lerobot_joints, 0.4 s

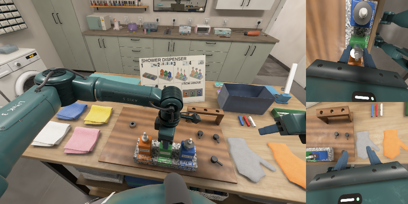R joints 77 87 -74 131 -104 73 37, 404 -330 241, 43 6 -90, 16 -99 2, 55. L joints 84 16 -96 103 -97 83 -9, 384 -2 137, 0 -1 -100, -99 11 0, 36. Torso joints 480. Base. Camera 112 12 576, 74 11 -66, 14 -99 0
{"right_j1.pos": 77.0, "right_j2.pos": 86.7, "right_j3.pos": -73.7, "right_j4.pos": 131.3, "right_j5.pos": -104.2, "right_j6.pos": 72.7, "right_j7.pos": 36.8, "right_grip.pos": 50, "left_j1.pos": 83.8, "left_j2.pos": 16.4, "left_j3.pos": -96.0, "left_j4.pos": 102.9, "left_j5.pos": -97.4, "left_j6.pos": 83.2, "left_j7.pos": -9.3, "left_grip.pos": 33, "t1.pos": 480.2, "forward.pos": 0.0, "left.pos": 0.0, "turn_left.pos": 0.0}

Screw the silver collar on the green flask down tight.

{"right_j1.pos": 77.1, "right_j2.pos": 86.7, "right_j3.pos": -73.7, "right_j4.pos": 131.3, "right_j5.pos": -104.2, "right_j6.pos": 72.7, "right_j7.pos": 36.8, "right_grip.pos": 50, "left_j1.pos": 85.5, "left_j2.pos": 16.3, "left_j3.pos": -97.9, "left_j4.pos": 103.0, "left_j5.pos": -96.5, "left_j6.pos": 81.4, "left_j7.pos": -65.6, "left_grip.pos": 24, "t1.pos": 479.8, "forward.pos": 0.0, "left.pos": 0.0, "turn_left.pos": 0.0}
